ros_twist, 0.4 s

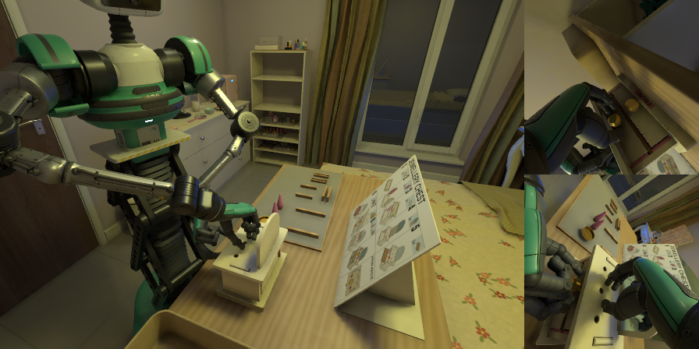R 495 -44 126, 33 9 -94, -5 100 8, 24, tips 14 28 124, 24 67 125, 6 66 125, -10 41 66, -21 39 59. L 441 -55 79, 94 29 -16, -26 95 19, 36, tips 15 -21 125, 23 -72 126, 6 -72 125, -10 -41 62, -22 -39 56. Base. Camera 840 -406 575, -55 69 -46, 78 62 -1

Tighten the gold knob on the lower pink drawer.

right_twist: {linear: {x: 0.000, y: 0.000, z: 0.000}, angular: {x: 0.00, y: 0.00, z: 0.00}}
right_gripper: {position: 0.031}
right_thumb: {thumb_x: 0.000, thumb_y: 0.000, thumb_z: 0.000}
right_index: {index_x: 0.000, index_y: 0.000, index_z: 0.000}
right_middle: {middle_x: 0.000, middle_y: 0.000, middle_z: 0.000}
right_ring: {ring_x: 0.000, ring_y: 0.000, ring_z: 0.000}
right_little: {little_x: 0.000, little_y: 0.000, little_z: 0.000}
left_twist: {linear: {x: -0.011, y: -0.002, z: 0.001}, angular: {x: 0.00, y: 0.00, z: 0.00}}
left_gripper: {position: 0.036}
left_thumb: {thumb_x: 0.000, thumb_y: 0.000, thumb_z: 0.000}
left_index: {index_x: 0.000, index_y: 0.000, index_z: 0.000}
left_middle: {middle_x: 0.000, middle_y: 0.000, middle_z: 0.000}
left_ring: {ring_x: 0.000, ring_y: 0.000, ring_z: 0.008}
left_little: {little_x: 0.001, little_y: 0.000, little_z: 0.006}
cmd_vel: {linear: {x: 0.000, y: 0.000}, angular: {z: 0.000}}
